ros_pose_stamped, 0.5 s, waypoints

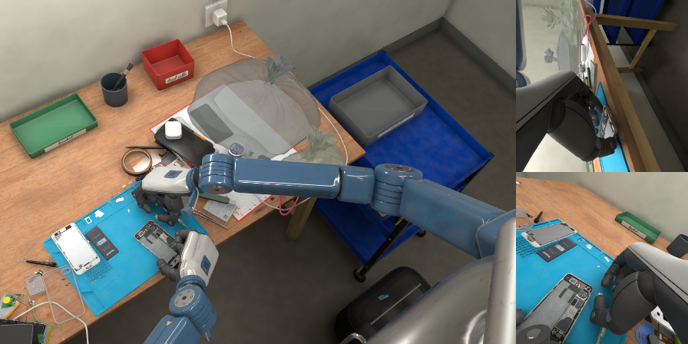R 763 109 0, -8 25 -96, 92 39 2, 8, tips 25 46 154, 25 88 157, 9 62 106, -14 57 94, -30 55 85. L 639 126 19, 73 19 -66, -26 96 -1, 39, tips 19 -24 176, 21 -106 178, 9 -62 94, -14 -59 85, -30 -58 76. Camera 178 408 1323, 35 -40 -85, -59 -79 13
right_pose: {position: {x: 0.7631, y: 0.1091, z: -0.0001}, orientation: {x: -0.547, y: -0.826, z: -0.084, w: 0.107}}
right_gripper: {position: 0.0078}
right_thumb: {thumb_x: 0.0246, thumb_y: 0.0460, thumb_z: 0.1542}
right_index: {index_x: 0.0248, index_y: 0.0883, index_z: 0.1566}
right_middle: {middle_x: 0.0089, middle_y: 0.0618, middle_z: 0.1057}
right_ring: {ring_x: -0.0140, ring_y: 0.0568, ring_z: 0.0938}
right_little: {little_x: -0.0303, little_y: 0.0554, little_z: 0.0849}
left_pose: {position: {x: 0.6386, y: 0.1258, z: 0.0190}, orientation: {x: -0.123, y: 0.903, z: 0.052, w: 0.409}}
left_gripper: {position: 0.0387}
left_thumb: {thumb_x: 0.0195, thumb_y: -0.0241, thumb_z: 0.1763}
left_index: {index_x: 0.0209, index_y: -0.1057, index_z: 0.1780}
left_middle: {middle_x: 0.0087, middle_y: -0.0624, middle_z: 0.0940}
left_ring: {ring_x: -0.0143, ring_y: -0.0587, ring_z: 0.0846}
left_little: {little_x: -0.0304, little_y: -0.0577, little_z: 0.0762}

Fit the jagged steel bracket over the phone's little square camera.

right_pose: {position: {x: 0.7589, y: 0.1092, z: 0.0022}, orientation: {x: -0.548, y: -0.826, z: -0.083, w: 0.107}}
right_gripper: {position: 0.0087}
right_thumb: {thumb_x: 0.0240, thumb_y: 0.0449, thumb_z: 0.1551}
right_index: {index_x: 0.0250, index_y: 0.0883, index_z: 0.1563}
right_middle: {middle_x: 0.0088, middle_y: 0.0619, middle_z: 0.1059}
right_ring: {ring_x: -0.0141, ring_y: 0.0576, ring_z: 0.0936}
right_little: {little_x: -0.0300, little_y: 0.0562, little_z: 0.0846}
left_pose: {position: {x: 0.6387, y: 0.1261, z: 0.0169}, orientation: {x: -0.122, y: 0.904, z: 0.052, w: 0.407}}
left_gripper: {position: 0.0235}
left_thumb: {thumb_x: 0.0214, thumb_y: -0.0300, thumb_z: 0.1758}
left_index: {index_x: 0.0220, index_y: -0.0992, index_z: 0.1774}
left_middle: {middle_x: 0.0087, middle_y: -0.0624, middle_z: 0.0938}
left_ring: {ring_x: -0.0147, ring_y: -0.0591, ring_z: 0.0844}
left_little: {little_x: -0.0297, little_y: -0.0576, little_z: 0.0759}
